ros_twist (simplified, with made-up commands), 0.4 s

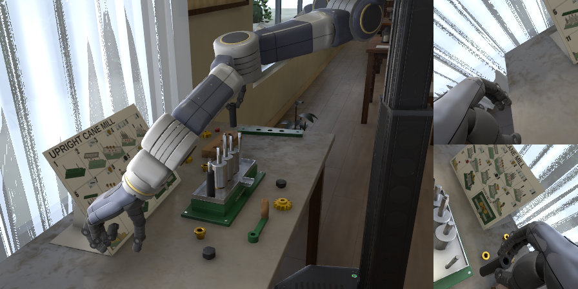R 398 -74 243, 1 0 -100, 92 40 1, 16, tips 15 32 124, 24 63 125, 6 62 125, -10 43 56, -22 42 51. L 519 635 193, 0 0 -100, -100 0 0, 45, tips 15 -17 125, 24 -76 126, 6 -76 125, -10 -41 66, -21 -39 59. Base. Camera 241 1200 622, 15 -91 -37, -99 -15 -3

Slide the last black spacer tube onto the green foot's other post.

right_twist: {linear: {x: -0.044, y: 0.099, z: 0.030}, angular: {x: -0.01, y: 0.00, z: 0.22}}
right_gripper: {position: 0.001}
right_thumb: {thumb_x: 0.000, thumb_y: 0.000, thumb_z: 0.000}
right_index: {index_x: 0.000, index_y: 0.000, index_z: 0.000}
right_middle: {middle_x: 0.000, middle_y: 0.000, middle_z: 0.000}
right_ring: {ring_x: 0.000, ring_y: 0.000, ring_z: 0.000}
right_little: {little_x: 0.000, little_y: 0.000, little_z: 0.000}
left_twist: {linear: {x: 0.000, y: 0.002, z: -0.001}, angular: {x: 0.00, y: 0.00, z: 0.00}}
left_gripper: {position: 0.045}
left_thumb: {thumb_x: 0.000, thumb_y: 0.000, thumb_z: 0.000}
left_index: {index_x: 0.000, index_y: 0.000, index_z: 0.000}
left_middle: {middle_x: 0.000, middle_y: 0.000, middle_z: 0.000}
left_ring: {ring_x: 0.000, ring_y: 0.000, ring_z: 0.000}
left_little: {little_x: 0.000, little_y: 0.000, little_z: 0.000}
cmd_vel: {linear: {x: 0.000, y: 0.000}, angular: {z: 0.000}}
